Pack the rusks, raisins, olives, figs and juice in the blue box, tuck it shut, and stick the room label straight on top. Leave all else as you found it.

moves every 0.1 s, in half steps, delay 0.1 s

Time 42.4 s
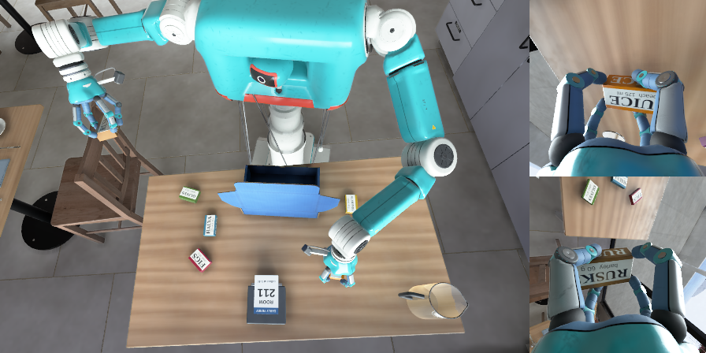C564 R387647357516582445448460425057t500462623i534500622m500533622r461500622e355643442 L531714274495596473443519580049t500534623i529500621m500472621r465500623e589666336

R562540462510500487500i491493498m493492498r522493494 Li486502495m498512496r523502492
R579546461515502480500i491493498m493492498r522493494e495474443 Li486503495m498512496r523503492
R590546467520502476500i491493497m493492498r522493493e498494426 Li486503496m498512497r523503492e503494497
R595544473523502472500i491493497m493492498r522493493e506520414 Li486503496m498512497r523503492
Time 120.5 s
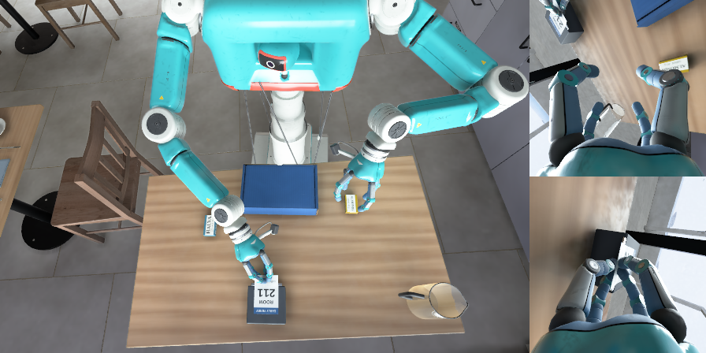C564 R484710271542549424455438435001t500492622i509500623m500507622r492500623e419660366 L543680317471582450467541585070t500542623i541500623m500458623r458500624e626646368

R497474503
R501482502t500506497i489500494m500491495r512500494
Rt500505498i491500495m500493496r510500495
hold
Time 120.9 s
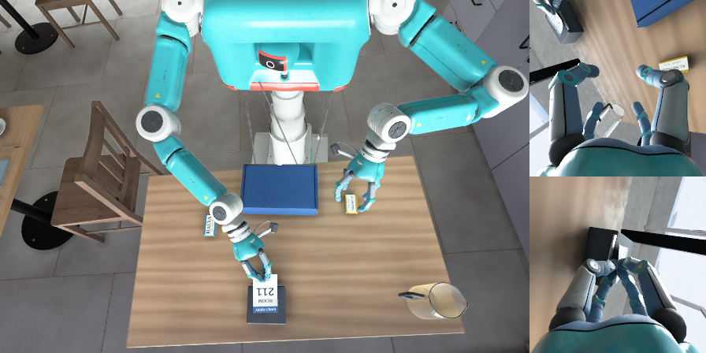C564 R484706271541550424455438435000t500493622i507500623m500506622r492500623e417657365 L543680317471582450467541585070t500542623i541500623m500458623r458500624e626646368

Rm500492496
R501492506t500505497 L497498503500502500500t500496500i496500500m500504500r504500500
R504474518 L486500513502510499500t500488500i488500500m500512500r512500500
R505456537502500499500 L475502522502518499500t500488500i488500500m500512500r512500500
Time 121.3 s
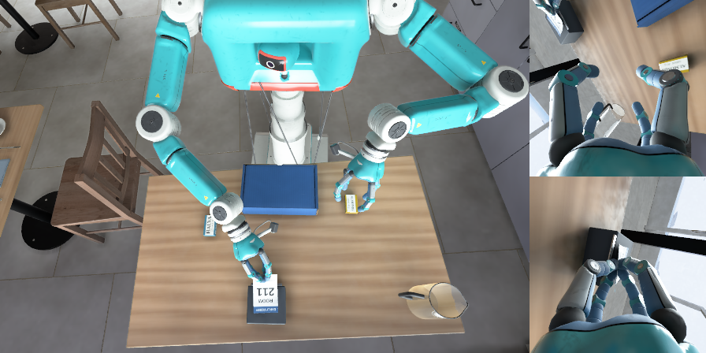C564 R484705271541550424455438435000t500493623i508500623m500506622r492500623e417657365 L542680317471582450468541586068t500541623i541500623m500459623r459500624e626646368

R510452568504502498500 L466506528501524497500t500488500i488500500m500512500r513500500
R514458595e444506523 L464512527501530497500t500488500i488500500m500512500r513500499
R511466609500502500500e446514526 L466516522504534498500t500492500
R506472613500502500500t500506497i489500494m500490494r512500494e452522530 L467516519504534498500t500493497i490500496m500510496r511500496
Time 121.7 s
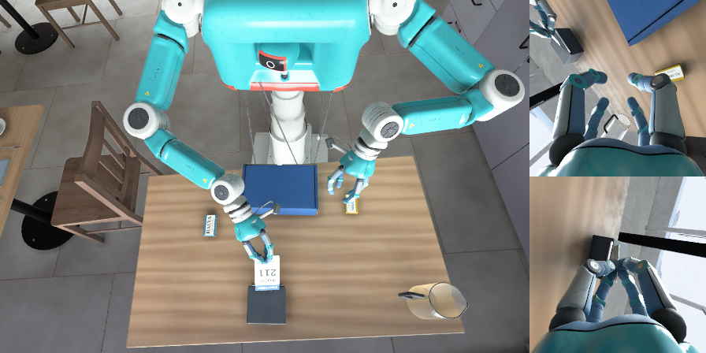C564 R486697285541551424454440435000t500493622i508500623m500506622r492500623e407657368 L536682322465583457484540590038t500525623i527500623m500473623r474500624e624648366

R505480614497502497500t500507496i487500493m500488493r513500493e459532536 L466516517504534498500t500497500i497500500m500503500r503500500
R503484615493502494500i487500492r514500492e465538540 L467516515503534497500t500495499i493500498m500506498r506500498
R505488616489500494500e473546543 L469518514501534497500t500488495i483500493m500516493r516500493
R509488614485500496500e483552545 L469518514502534499500t500499500i498500500m500501500r501500500
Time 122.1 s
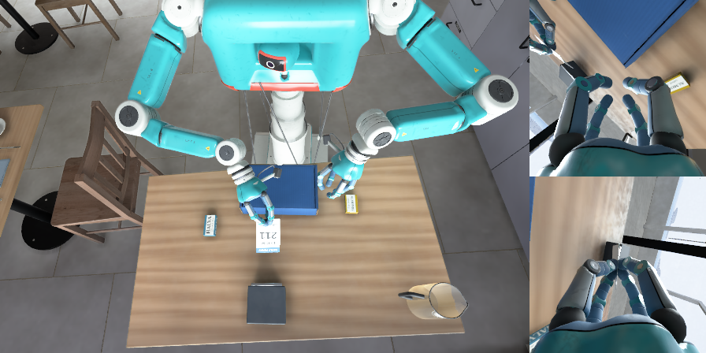C564 R487693309540548422451439437000t500493622i507500623m500506622r493500623e397663376 L528687326457585469509538592024t500518622i519500622m500481622r482500622e621649364

R517486613484500494500e497556543 L467520515504534498500t500495498i492500497m500508497r508500497
R525486609484500494500e511558539 L464522514503532497500t500507503i509500504m500492504r491500504
R528492593489500494500t500506496i489500493m500490494r511500493e522554530 L463526514501532497500r493500504
R530500572t500505497i491500495m500492496r509500495e529546520 L463526514502530499500m500493504
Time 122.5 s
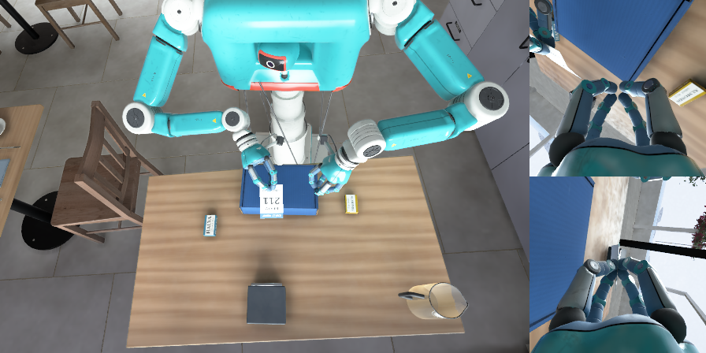C564 R490690333542538417449435444000t500493622i507500623m500506622r493500623e396675385 L521692329452586482532536587011t500513621i511500620m500488620r489500619e616651361

R521522548501500502500e522532514 L471522513502520499500t500502501m500497502
R510540526509500505500 L479514512
R503546516512500508500m500492495 L490506507r499500500
R500544515514500507500
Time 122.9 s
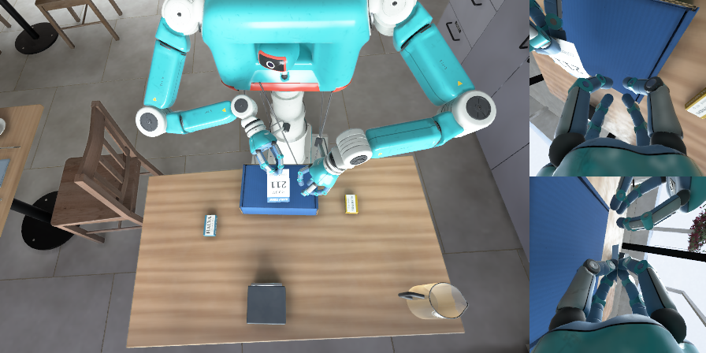C564 R495695344542538417449435444000t500493622i508500623m500506623r493500623e400682389 L514697332451587490545535582024t500519623i518500623m500481623r482500623e610654359

R500538515514500507500 L500498500
R502532514511498506500e504502500
R502528514511498506500e504500498
R501526513511500506500e505502502
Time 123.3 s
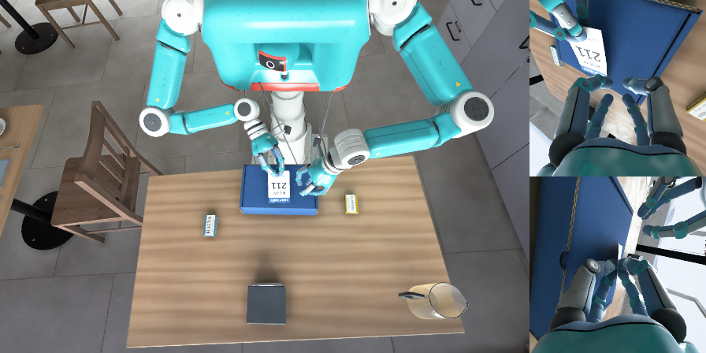C564 R495704347540548422452438438000t500493622i508500623m500506622r493500623e401684390 L514697332451587490545535582024t500519623i518500623m500481623r481500623e610655359

R500516511e505504502
hold
hold
hold
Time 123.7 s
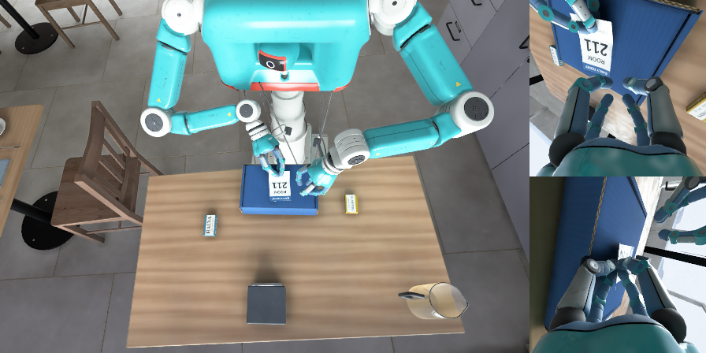C564 R495708349538553424454440435000t500493622i508500623m500506622r493500623e402684390 L514698332451587490545535582024t500519623i518500623m500481623r481500623e610655359

R503496501500510500500
R503498501500520500500
R503498501
R501498502500506500500
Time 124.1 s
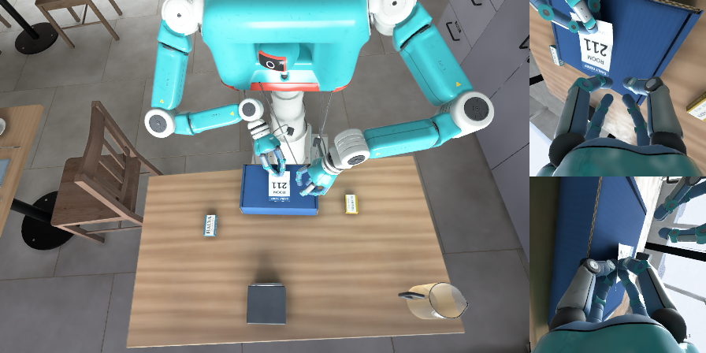C564 R495708349533553422449440438000t500493622i508500623m500506622r493500623e405687391 L514697332451587490545535582024t500519623i518500623m500481623r481500623e610655359

hold
hold
L476500500
L449502499
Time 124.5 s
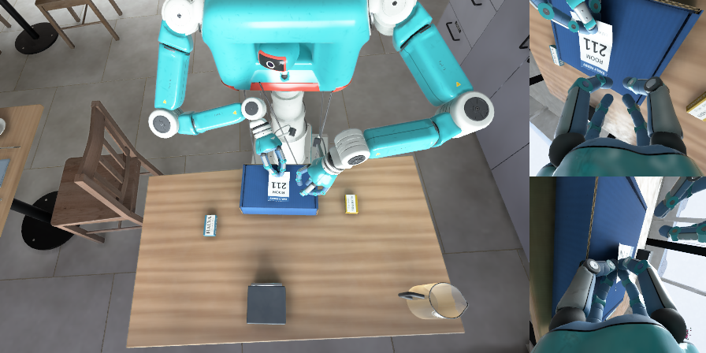C564 R495708349531553421448440439000t500493622i508500623m500506622r493500623e407688391 L514697332451587490545535582024t500519623i518500623m500481623r481500623e610655359

L427504498
L418506497
L425508498
L440510498e443504486
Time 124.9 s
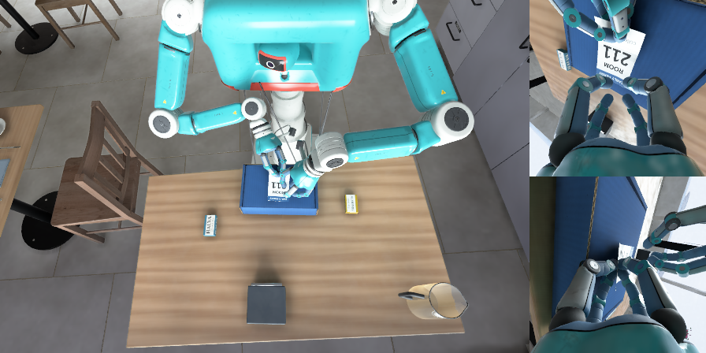C564 R495708349531553421448440439000t500493622i508500623m500506622r493500623e407688391 L500699332451587490545535582024t500519623i518500623m500481623r481500623e597657354

L463518501
L483524501498500501500
L495524502
L499518503
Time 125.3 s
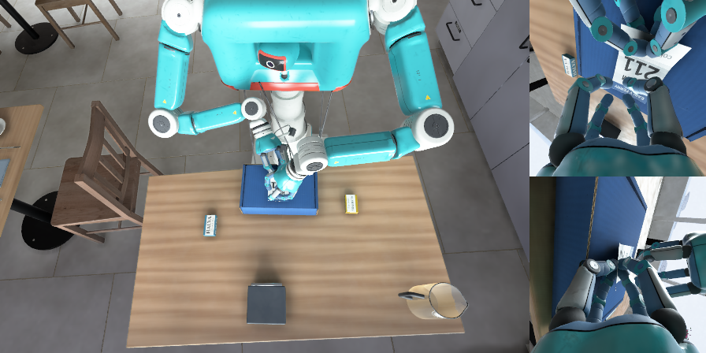C564 R495708349531553421448440439000t500493622i508500623m500506622r493500623e407688391 L490703332451587490545535582024t500519623i518500623m500481623r481500623e588659352

R500496500 L501514502
L501514502
R501498497i489500494m500491495r512501493 L501520502
Rt500506497i488500493m500489494r513501492 L502524499
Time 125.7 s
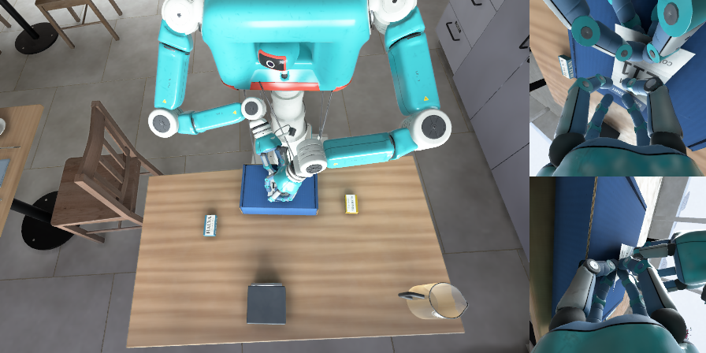C564 R495708349531553421447440440000t500493622i508500623m500506622r492500623e407688391 L490706332451586489545536582022t500517622i518500623m500481623r483500622e588661353

Rt500507496i486500492m500488493r515501491 L502524499t500503503r497500502
Rr515501491 Lt500506504r495500503
Rr515501491 Lt500508505r493500504
Rr515501491 Lt500510505r491500504
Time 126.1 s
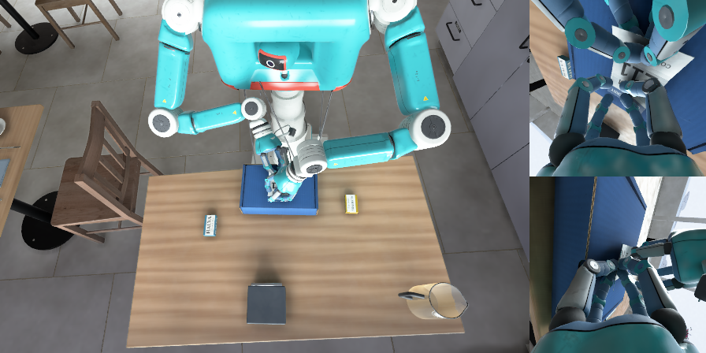C564 R495708349531553421447440440000t500493622i508500623m500505622r492500623e407688392 L490707332450586489545536581018t500513620i518500623m500481623r486500621e588662353

Rt500505497i490500494m500491495r511501494 Lt500511505r490500505
Rt500502499i496500498m500497498r504500498 Lt500513506r489500505
Rt500499500i501500500m500501500r499500500 Lt500514506r488500505
Rt500498500i502500500m500502500r498500500 Lt500515506r487500505
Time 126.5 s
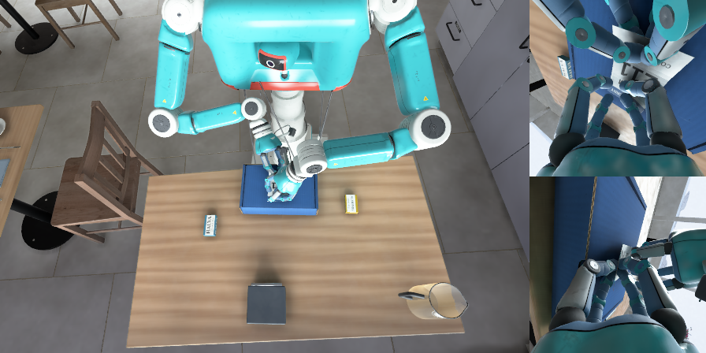C564 R495708349531553421447440440000t500493622i508500623m500506622r492500623e407688392 L490707332450586489545536581018t500513621i518500623m500481623r486500621e588662353

Rt500496500i503500500m500503500r496500500 Lt500516506r486500505
Rt500495500i505500500m500504500r495500500 Lt500517506r485500506
Rt500487501i511500500m500512500r487500500 Lt500519507r484500506
Rt500485502i511500500m500511501r485500501 Lt500520507r482500506
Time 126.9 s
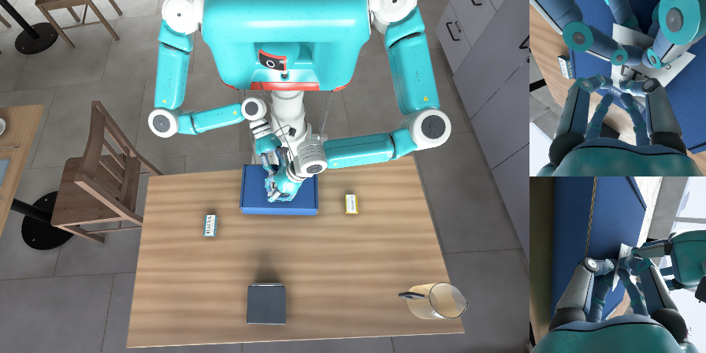C564 R495708349531553421448440440004t500492621i511500623m500509622r491500622e407688391 L490707332450586489545536581018t500513621i518500623m500481623r486500621e588662353

Rt500483503i506500500r484500502 Lt500521507r481500506
Rt500482504r483500503 Lt500521507r481500506
Rt500482505r482500504 Lt500522506r480500506
Rt500493503r483500504 Lt500523506r480500506
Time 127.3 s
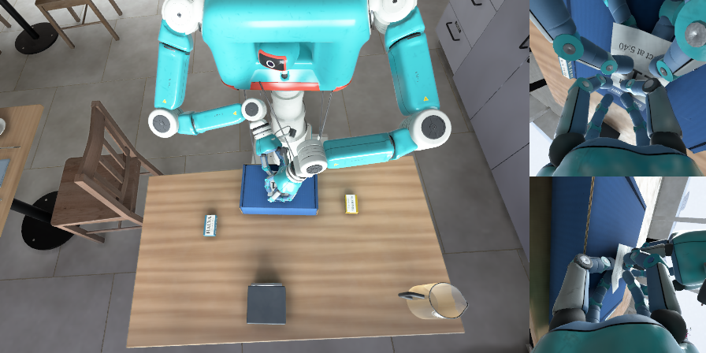C564 R496708349531552421448440440023t500482621i520500623m500519623r486500620e407687391 L490706332450586489545537581020t500514622i518500623m500481623r485500622e588661353

R496502500501500502500t500497501m500499500r491500502 Lt500523506r479500506
Rt500503499i494500498m500494498r502500500 Lt500523506
R496502500t500507497i489500495m500489495r509500497 Lt500523506r478500506
R495500498t500508497i488500495m500488495r511500496 L503524503t500524506
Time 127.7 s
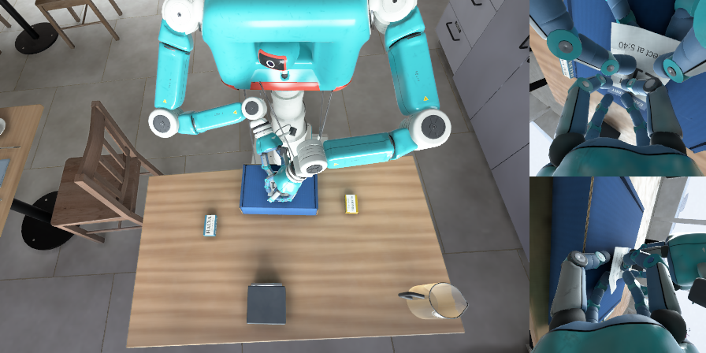C564 R496707349531552421448440439028t500477623i519500622m500518623r481500622e407687391 L490706331450586489545537581021t500516622i518500623m500481623r484500622e588661353

Rm500492496 Lr477500506
R500494500t500504499i495500498m500495498r508500497
Rt500496503i511500505m500512505r493500503 Lr476500505
R503494501m500512505r492500504
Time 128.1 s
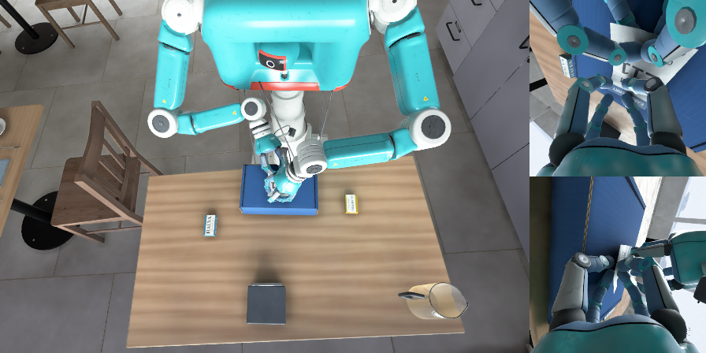C564 R495707349531553421448440440009t500485620i508500618m500508618r487500620e407687391 L490706331450586489545537581022t500517622i518500623m500481623r484500622e588661353

Rt500496503r491500504 Lr476500505
R499498498r496500501 Lr476500505
Rr500500499
Rr501500499
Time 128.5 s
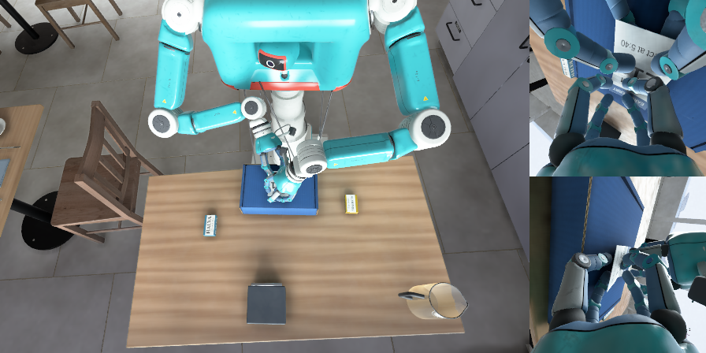C564 R496706349531553421448440439025t500480623i519500623m500519623r479500624e407687391 L490706331450586489545537581023t500518622i518500623m500481623r482500622e588661353

Rr501500500 Lr476500506
R499500498
R498500496 Lt500521506r475500506
hold
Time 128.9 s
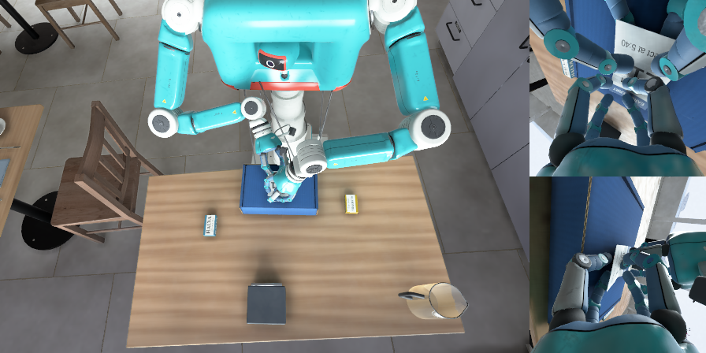C564 R495707349531553421448440439026t500480623i519500623m500519623r480500623e407687391 L490706331450586489545537581023t500518622i518500623m500481623r482500622e588661353

hold
Lt500520505
hold
R501496508 Lt500519505
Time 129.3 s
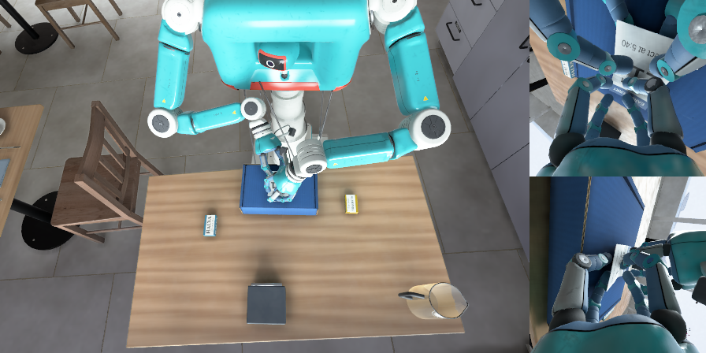C564 R495707348531553421448440439026t500480623i519500623m500519623r480500623e406687391 L490706331450586489545537581023t500518622i518500623m500481623r482500623e588661353

R502494525 Lr475500505
R502492539e506510508
R502492543e506510508 Lt500518505
R497494547497498499500e497514519 Lr474500506
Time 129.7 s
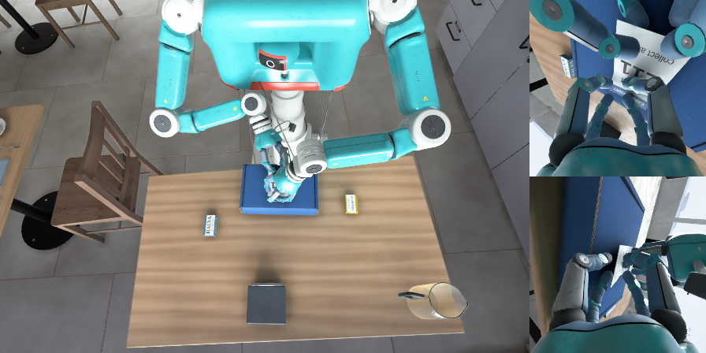C564 R496706353531553421448440439026t500480623i519500623m500519623r480500623e407689392 L490706331450586488545537581023t500518622i518500623m500481623r482500623e588661353

R488498551494496496500e483514530
R487498539494496496500e480508524
Lt500517505
hold
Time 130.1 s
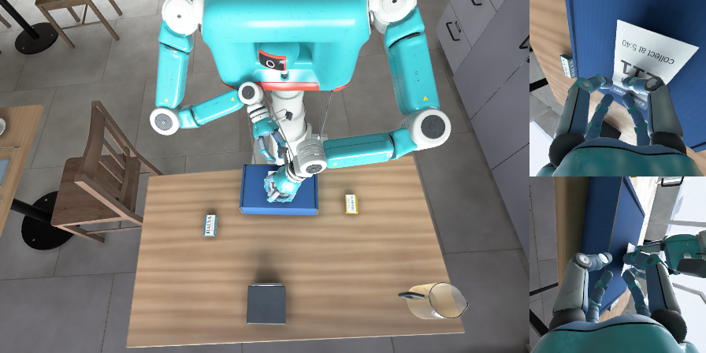C564 R494705363534549420448439440026t500480623i519500623m500519623r480500623e405691397 L490706331450586488545537581024t500518622i518500623m500481623r481500623e588661353

R501500497
Lt500516505
R496506506498494501500t500503499i497500499m500497499r504500499
R487518519497482499500t500506498i492500497m500492497r509500497
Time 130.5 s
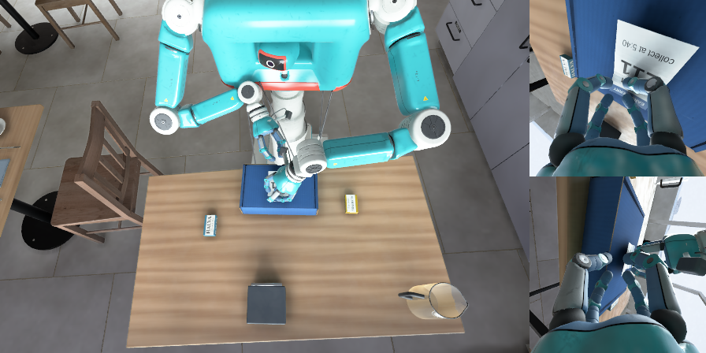C564 R494705364534549420448439440026t500480623i519500623m500519623r480500623e405691397 L490706331450586488545537581024t500518623i518500623m500481623r481500623e588661353

R479530522497474499500t500502500i499500500m500499500r501500500 Lt500515505
R482538514497474499500t500503499i496500499m500496499r504500499e441470511
R489544505499480498500t500501501i500500502m500500502r500500502e457474506 Lr474500506
R492542497499484498500t500501500i498500500m500499500r502500500e471482504
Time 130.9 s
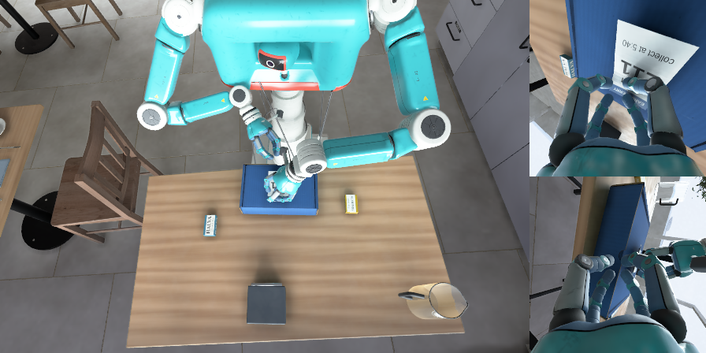C564 R491711368547547425458437434018t500484622i515500622m500515622r485500622e394686400 L490706331450586488545537581023t500518623i518500623m500481623r482500623e588661353

R493530490500490500500t500505498i493500497m500494497r507500497 Lt500514505
R496514480500494500500t500501499i498500499m500498499r502500499
R498504481t500503499i495500498m500495498r505500498 L505514502t500514504r473500505
Rt500505498i493500497m500493497r508500497 L505488502
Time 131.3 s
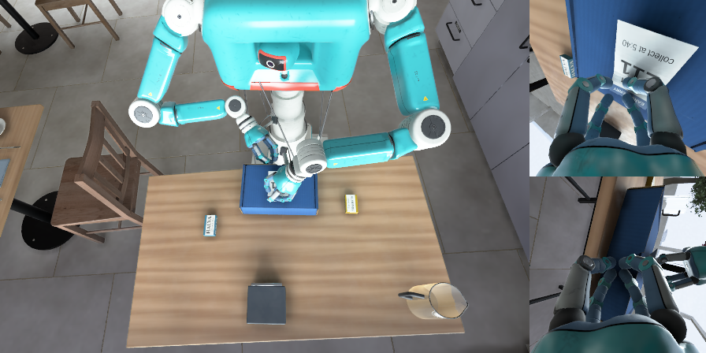C564 R490718366553547429463437431010t500488621i511500621m500512621r489500621e390683400 L490706331450586488545537581023t500518623i518500623m500481623r482500623e588661353

Rt500505498m500493497 L504472500501492497500
R502498499t500496502i506500503m500506503r494500503 L505474496500480500500t500504501r481500503
L504484494500472500500t500491498r499500500
Rm500507504 L504492494500466500500t500489497r518500497
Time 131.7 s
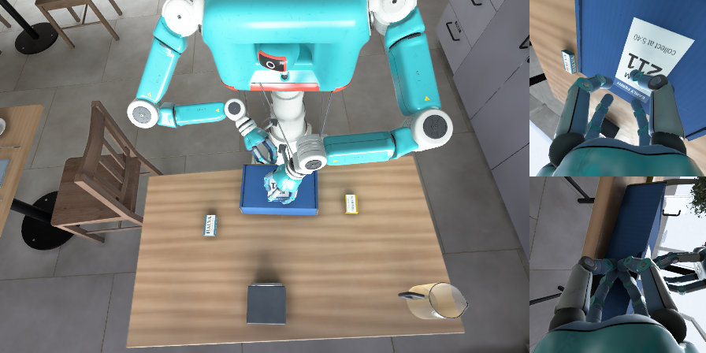C564 R490719365553547430464438431005t500490621i508500620m500509620r492500621e389683399 L490702331452586486540536585036t500531627i518500623m500481623r458500628e588660352

Rm500506503 L503494492500464500500t500491497r522500495
Rm500506502 L503496492500464500500r517500496
Rm500505502r499500500 L503498492499464498500r509500497
L503498492497464499500e485506500
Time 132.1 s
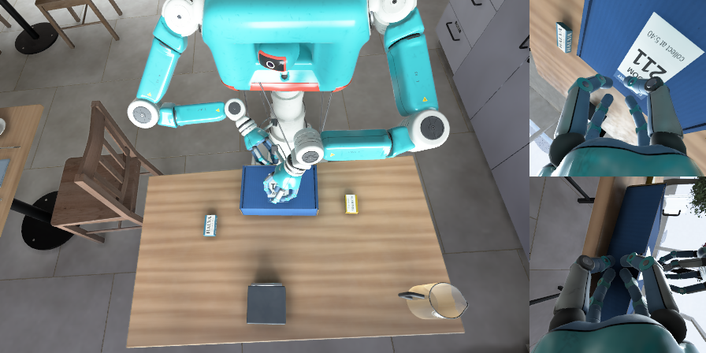C564 R490719365553547429464437431015t500485623i514500623m500514623r486500623e389683399 L491701329457587475517535592025t500520623i518500623m500481623r477500625e587661353

Rm500504501 L501498493498464501500
L503498492500464500500
L503498492500464500500
Rm500502501 L503498492499464498500
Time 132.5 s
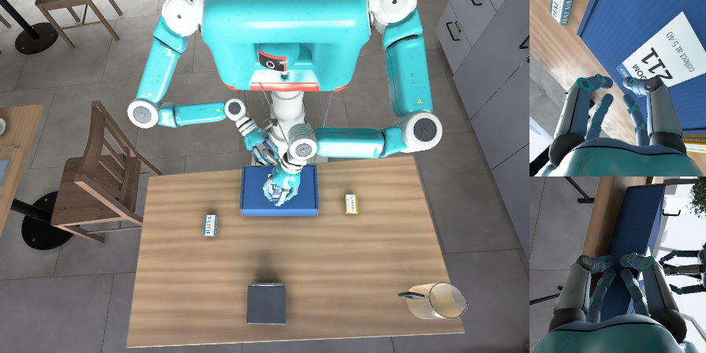C564 R490719365553547429463437431017t500485623i514500623m500516624r486500623e390683399 L492701327465587464491535593024t500519623i518500623m500481623r481500623e583663353

L503498492499462498500
L501498493498464501500
L501504493498470501500
Rm500501500 L502514495499476498500e484506503
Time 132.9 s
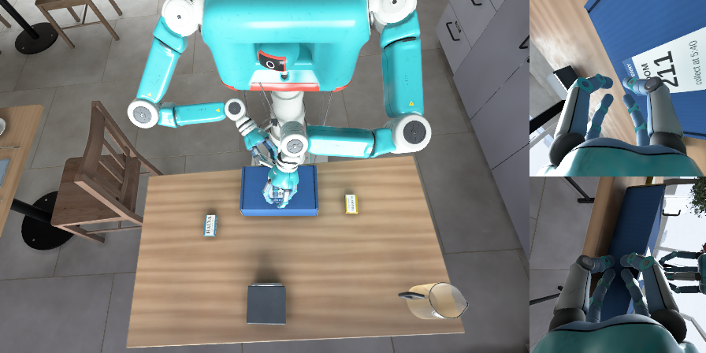C564 R490719365553547429463437431017t500485623i514500623m500516624r485500623e390683399 L493701325476586456466535587024t500519623i518500623m500481623r481500623e578665354

L501522497500486500500
L502526499500494500500
Rm500501500 L501522513
Rm500501500 L500510530
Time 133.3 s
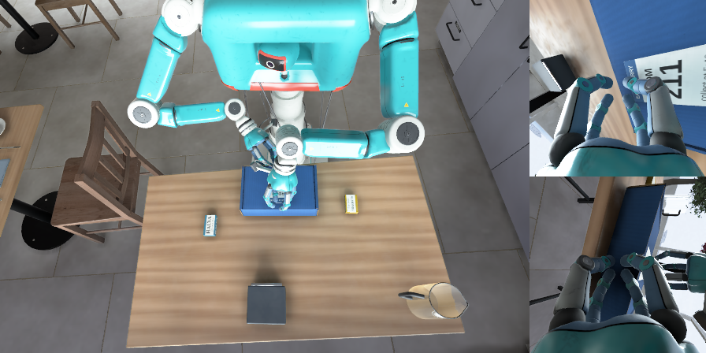C564 R490719365553547429464437431017t500485623i514500623m500516624r485500623e390683399 L493705323482587453456535582024t500519623i518500623m500481623r481500623e575668355

Rm500499500 L501506548
L502504554t500504502
L502502554
L503502551t500506503r497500502e501510506
